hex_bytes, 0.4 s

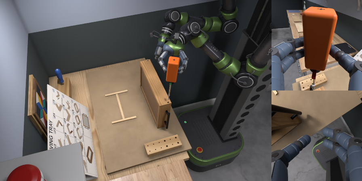R 105 918 1033, -28 96 -8, 23 15 96, 21, tips 0 -20 145, 12 19 147, -12 18 147. L 134 658 655, -12 16 -98, -99 2 13, 35, tips 0 27 145, 12 -25 145, -12 -25 145. Base. Camera 1951, -2 77 64, 100 3 0

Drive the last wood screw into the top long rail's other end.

7FC7FD7FD800800800D6C80080080080080080080080080078F7F880C800800800D5E800800800800800800800800800800800800
